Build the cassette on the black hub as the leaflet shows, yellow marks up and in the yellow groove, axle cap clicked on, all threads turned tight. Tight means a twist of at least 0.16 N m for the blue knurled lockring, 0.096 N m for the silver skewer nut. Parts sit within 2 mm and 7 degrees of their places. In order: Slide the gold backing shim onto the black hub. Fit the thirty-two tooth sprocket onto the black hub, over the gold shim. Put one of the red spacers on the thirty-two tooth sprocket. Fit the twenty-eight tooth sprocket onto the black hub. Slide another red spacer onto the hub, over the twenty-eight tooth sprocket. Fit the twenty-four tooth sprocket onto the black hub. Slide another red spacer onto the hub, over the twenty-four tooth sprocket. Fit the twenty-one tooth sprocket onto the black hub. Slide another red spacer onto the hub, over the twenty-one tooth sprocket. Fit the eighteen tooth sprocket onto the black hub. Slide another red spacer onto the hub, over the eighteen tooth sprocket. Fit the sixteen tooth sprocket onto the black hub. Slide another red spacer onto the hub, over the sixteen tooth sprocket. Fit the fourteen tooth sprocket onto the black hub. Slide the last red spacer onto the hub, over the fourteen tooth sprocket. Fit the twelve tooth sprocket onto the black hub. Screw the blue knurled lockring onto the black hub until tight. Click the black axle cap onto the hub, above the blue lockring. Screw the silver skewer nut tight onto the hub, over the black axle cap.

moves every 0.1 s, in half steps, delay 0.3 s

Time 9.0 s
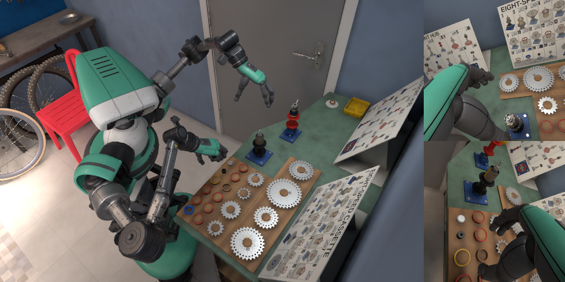C548 R478712416501600500596499527055t515512624i524581626m506582625r491540566l478539559e436679326 L521670448491597478407499536096t515512623i521394624m504394625r487393622l472396602e466664533

R498566500500538500500e530512529 L538544588487510504500
R498558500500534498500e528516529 L532542576487508504500
R500546500500526498500 L520536550491506505500
R500530500500518500500 L510528526493504503500
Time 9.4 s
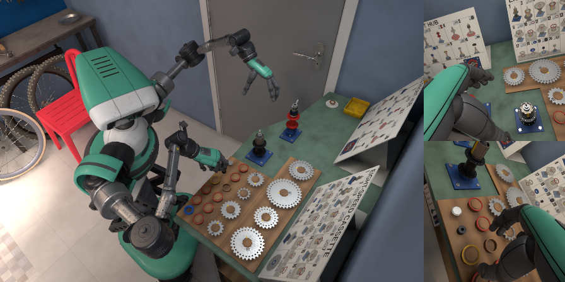C548 R478726416501600500600499499054t515513624i524581626m507581625r491540566l478539559e442682331 L529680467485594468410500543096t515512623i521394624m504394625r487393622l472396602e460675544

R500514498 L503514507
hold
R498500500498500500500
hold
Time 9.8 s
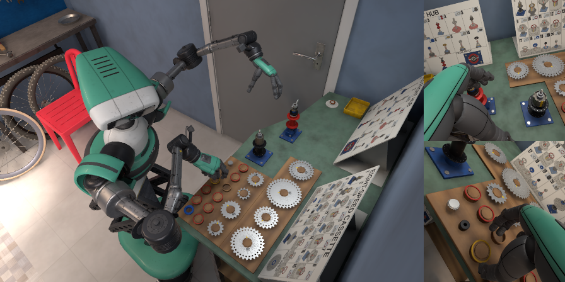C548 R478735416502600500598498481054t515513624i524581626m507581625r491540566l478539559e446686336 L534687478481591463412501547096t515512623i521394624m504394625r487393622l472396602e456680548

hold
R500512502
R500526502
R500530500
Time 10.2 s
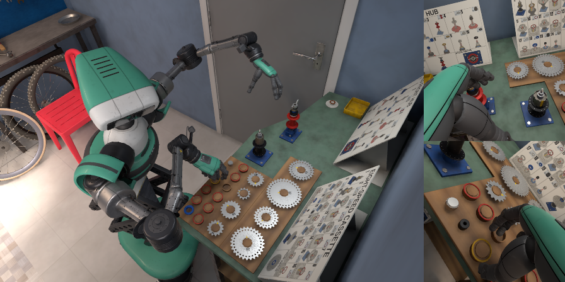C548 R478736416502600499598498478054t515513624i524581626m507581625r491540566l478539559e447686336 L534688479481590462412501547096t515512623i521394624m504394625r487393622l472396602e456680548

R500522500
R500518500
R498514500
hold
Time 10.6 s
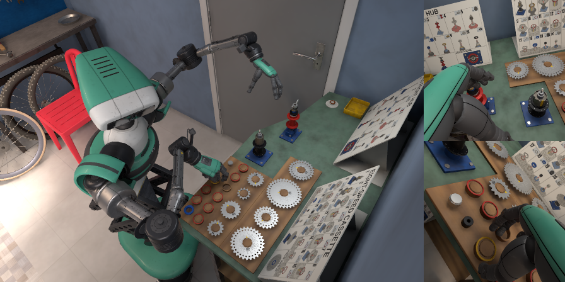C548 R478740416502600499598498478054t515513624i524581626m507581625r491540566l478539559e447688337 L534688479481590462412501547096t515512623i521394624m504394625r487393622l472396602e456680548

hold
R500500500
hold
Rt500503500i500497500m500497500
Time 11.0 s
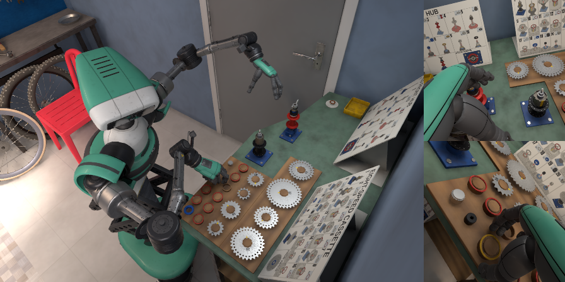C548 R478744416502600499598498478054t515513624i524581626m507581625r491540566l478539559e448689337 L534688479481590462412501547096t515512623i521394624m504394625r487393622l472396602e456680548

Rt500508500i500492500m500491500
R502500500t500504500i500495500m500495500
Rt500505499r499500499
Rt500501500i500497500m500498500r499500500
Rt500503500i500494500m500495500
Rt500503501
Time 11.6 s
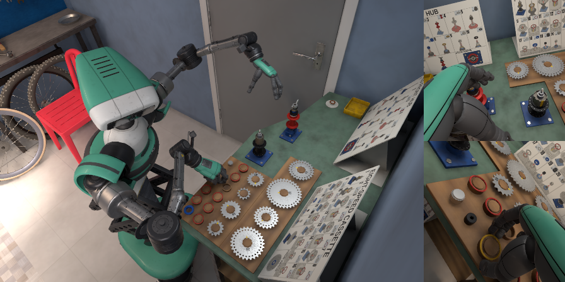C548 R479744416502600499598498478042t515518624i524576626m507575625r491540566l478539559e448690337 L534688479481590462412501547096t515512623i521394624m504394625r487393622l472396602e456680548

Rt499500500i500499500m500499500
Rt500505499i500499499m499499499r500500499
R500498500t501510498i499497499m499497499r500500497l501500498
R500490500t501512498i499495499m500495498
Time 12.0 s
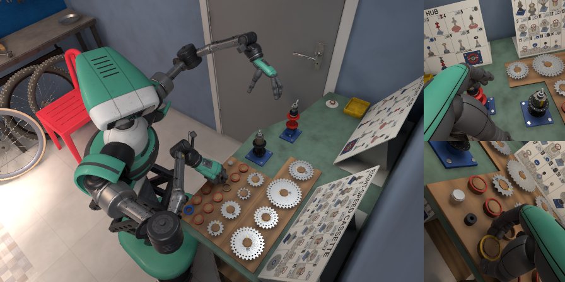C548 R479744416502600499598498478038t515519625i524572626m507572626r490540566l478539559e448690337 L534688479481590462412501547096t515512623i521394624m504394625r487393622l472396602e456680548

R500478500r500500497l501501497
R500460502500498500500t501511498i499493499m500494498r500500497e498476498
R505442505t501510498m500494499l501500498e500468502
R528428517500496500500t500505499i500496499m500496500r500500497l500500498e507464517
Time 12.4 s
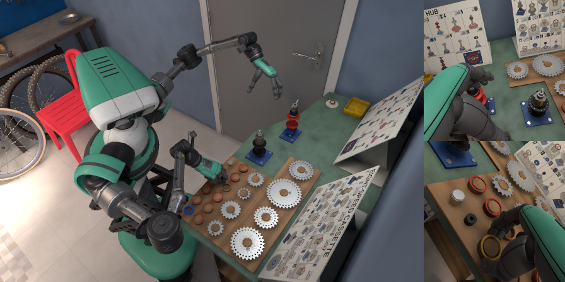C548 R479743416502600499598498478036t515521624i524572625m506572625r490540564l479539558e448689337 L534688479481590462412501547096t515512623i521394624m504394625r487393622l472396602e456680548

R549420533500496500500t499493502i501504501m500503502r500500504l500499504e517464529
R549436533500496500500r500500505e517468531
R525468518r500501504e509486518
Rm500501500r500500502
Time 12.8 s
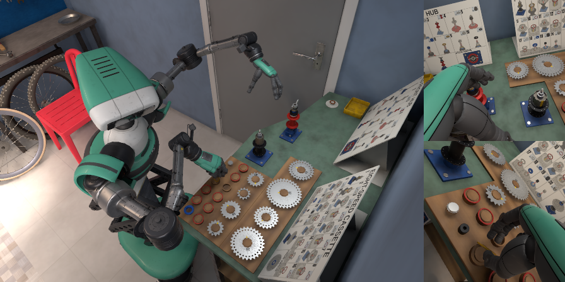C548 R481732417502600500598498480018t516532622i523565624m506566624r490540561l479540555e448684338 L534688479481590462412501547096t515512623i521394624m504394625r487393622l472396602e456680548

hold
R498498500
R500488502e505538505 L498488500e509516495
R500474502e508578513 L498472502500500498500e521530485
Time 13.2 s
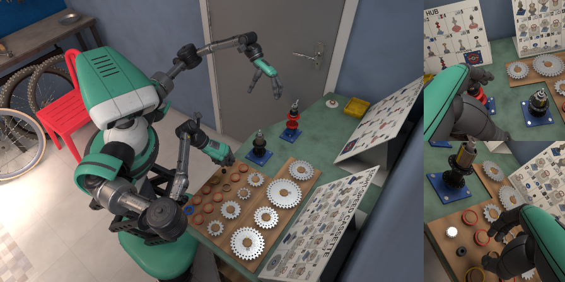C548 R487724422502600499598498482030t515525624i524569625m506569625r490540566l479539559e450680342 L534688479481590462412501547096t515512623i521394624m504394625r487393622l472396602e456680548

R498470502e500596524 L498468502e526536476
R498478500e494600534 L500476500e530540468
R500492500e492594535 L502492500e528544468
Re496566524 L504504501500500502500e520534479
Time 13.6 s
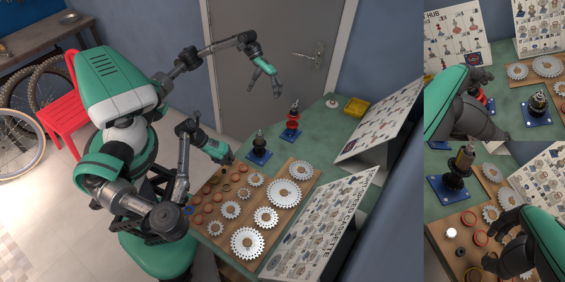C548 R487721422502600500598498482030t515524624i524569625m506569625r490540566l479539560e451687343 L534685479481591462412501547096t515512623i521394624m504394625r487393622l472396602e458683547

L504502501e510514489
hold
hold
L496498499
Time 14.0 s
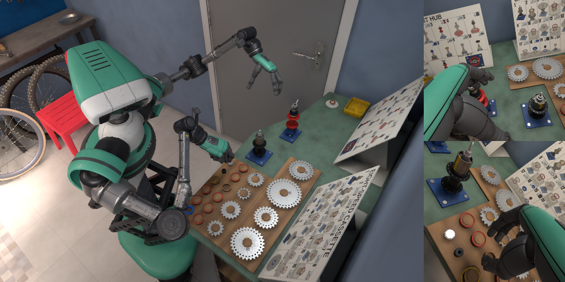C548 R487719422502600500598498482030t515524624i524569625m506569625r490540566l479539560e450704349 L534683479481590462412501547096t515512623i521394624m504394625r487393622l472396602e463691541

Rt500496501i499506502m500495497
Rt500486502i497515502m499483485
Rt500473501i496526501m499475467
Rt500470498i493528497m500481458
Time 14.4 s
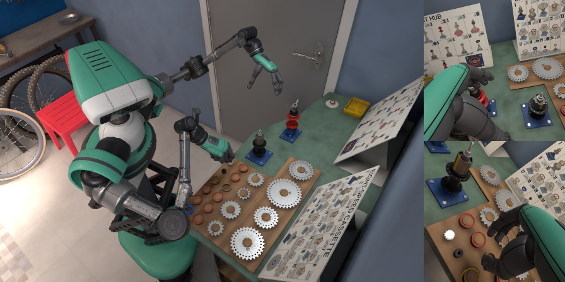C548 R487719422502600499598498482030t515524624i524569625m506569625r490540566l479539560e450705349 L534683479481590462412501547096t515512623i521394624m504394625r487393622l472396602e463691541

Ri495520496
Rt500488497i496510497m501499483
Rm500500493
Rm500500496
